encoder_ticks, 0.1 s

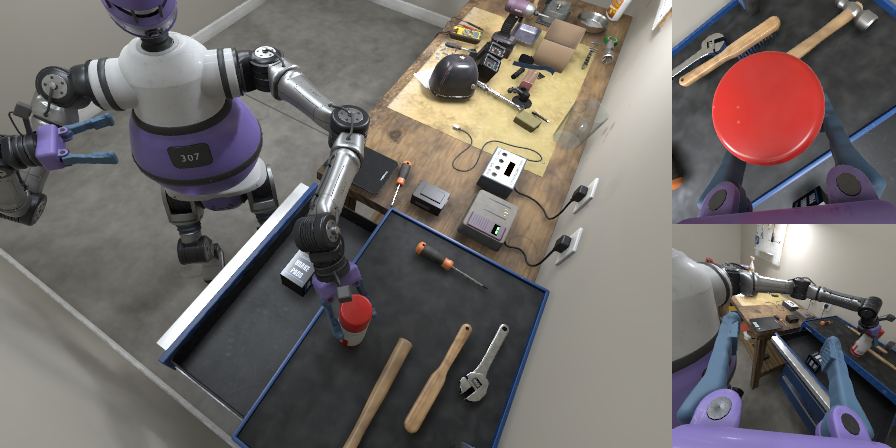R joints 44 34 -10 128 -59 70 -20, 328 -96 1246, -15 99 -7, 99 15 -1, 100. L joints 92 33 -85 61 55 -70 -126, 758 345 1075, 63 25 -74, 37 -93 0, 66. Torso joints 240. Camera 967 232 1816, -51 15 -85, 21 98 4
2547,2434,1933,3500,1376,2842,1821,100,3100,2425,1085,2743,2678,1253,611,66,240

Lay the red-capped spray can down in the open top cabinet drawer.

2549,2434,1933,3499,1377,2842,1822,100,3139,2427,1071,2756,2703,1229,612,60,240
